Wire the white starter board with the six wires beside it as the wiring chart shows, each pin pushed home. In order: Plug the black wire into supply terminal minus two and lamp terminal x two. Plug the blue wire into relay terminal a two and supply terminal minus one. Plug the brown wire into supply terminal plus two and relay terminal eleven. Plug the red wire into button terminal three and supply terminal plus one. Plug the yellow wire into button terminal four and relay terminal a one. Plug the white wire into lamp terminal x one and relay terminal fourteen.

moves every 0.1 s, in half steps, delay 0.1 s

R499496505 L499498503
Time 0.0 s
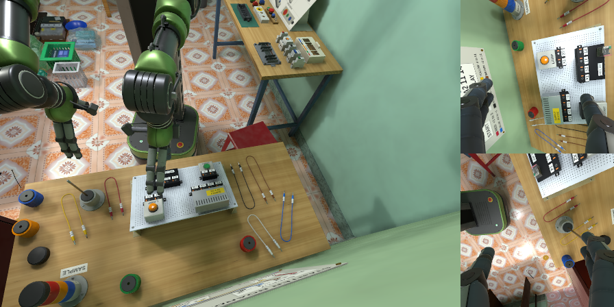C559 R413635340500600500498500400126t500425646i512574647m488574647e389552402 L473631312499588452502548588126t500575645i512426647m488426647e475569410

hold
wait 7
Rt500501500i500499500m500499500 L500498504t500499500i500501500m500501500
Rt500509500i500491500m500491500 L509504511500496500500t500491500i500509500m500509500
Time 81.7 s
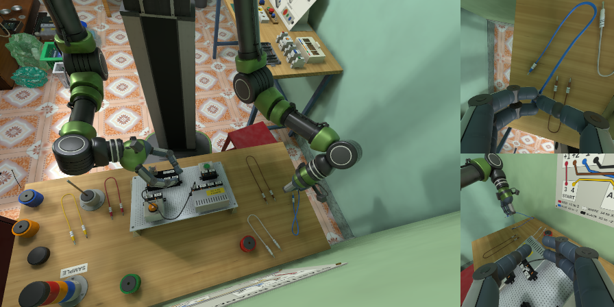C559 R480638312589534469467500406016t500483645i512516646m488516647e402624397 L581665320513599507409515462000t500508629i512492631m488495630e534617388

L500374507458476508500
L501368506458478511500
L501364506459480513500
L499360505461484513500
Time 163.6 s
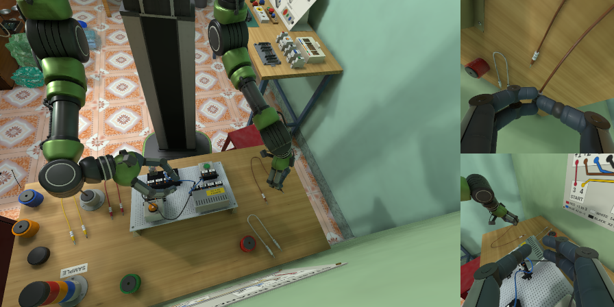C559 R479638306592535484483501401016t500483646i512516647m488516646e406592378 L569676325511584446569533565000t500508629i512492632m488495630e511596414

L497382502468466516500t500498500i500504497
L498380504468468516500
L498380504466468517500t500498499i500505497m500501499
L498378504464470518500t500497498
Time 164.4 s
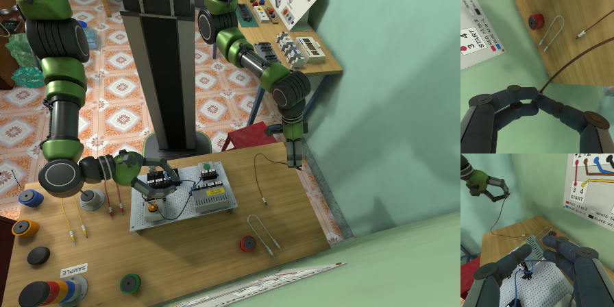C559 R479638306592535484483501401016t500483646i512516647m488516646e406592378 L569636325520562424534568565000t500508629i512492631m488495629e502595426

L497372502465474523500
L493368500463478524500
L487364498461480525500
L484362496462484527500
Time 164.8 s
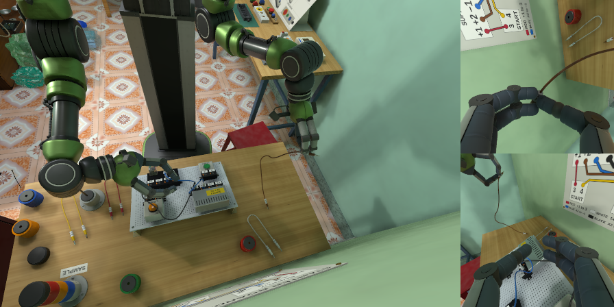C559 R479638306592535484483501401016t500483646i512516647m488516646e406592378 L568615325524549416515583553000t500508629i512492631m488495629e500595427

L477362493463488528500
L471364487464494530500
L464366482463500531500
L455372475465506532500
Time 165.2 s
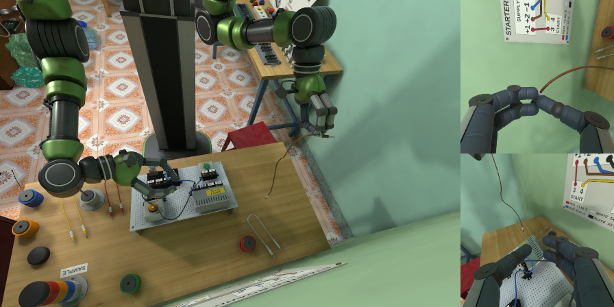C559 R479638306592535484483501401016t500483646i512516647m488516646e406592378 L564592323523535409497593535000t500508629i512492631m488495629e501595426

L448378470466512534500
L439388464469516534500
L432396459473520537500
L421408451477524536500
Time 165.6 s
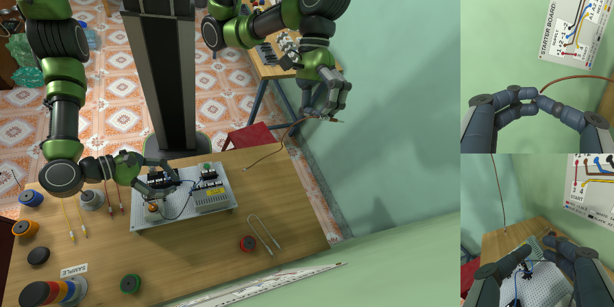C559 R479638306592535484483501401016t500483646i512516647m488516646e406592378 L556572317513521403480596518000t500508629i512492631m488495629e506596420

L411422447483528538500
L403438445486528536500
L399454446492526535500
L402468451497522530500
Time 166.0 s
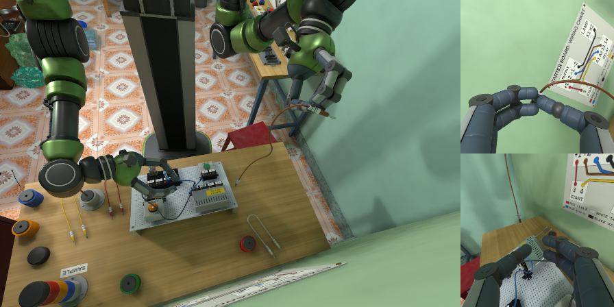C559 R479638306592535484483501401016t500483646i512516647m488516646e406592378 L541559308495513401462591514000t500508629i512492631m488495629e513596412

L409478458498520524500
L424484468499516519500
L438490476500512516500t500498499
L455492482502508511500i500504498m500500501
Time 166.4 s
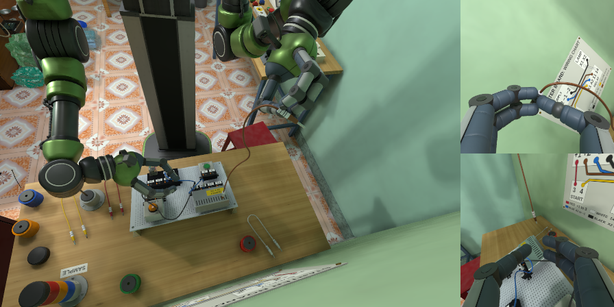C559 R479638306592535484483501401016t500483646i512516647m488516646e406592378 L526556301483511402451585518000t500508629i512492631m488495629e515596407

L468494489502506508500
L481496495500504504500
hold
hold
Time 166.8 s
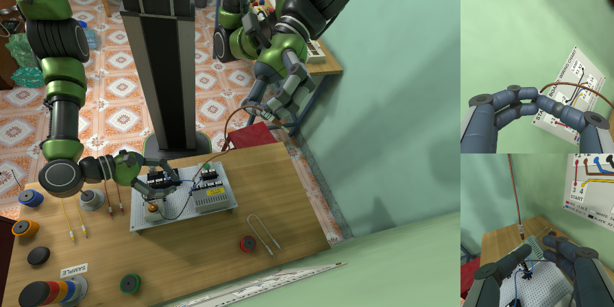C559 R479638306592535484483501401016t500483646i512516647m488516646e406592378 L521555299480511403448583520000t500508630i512492631m488495630e515596405

hold
hold
hold
hold
